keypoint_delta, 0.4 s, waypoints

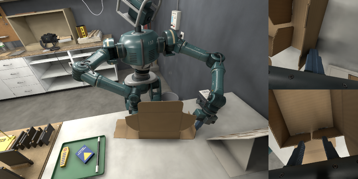R -38 626 493, 0 100 -2, -5 -2 -100, 45. L 303 660 440, -36 93 -12, 93 35 -6, 0. Base. Camera 711, -6 61 79, 100 10 0

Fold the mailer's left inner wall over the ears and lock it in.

R499510499500499506499500497 L501519500497500500498500500 B500500500
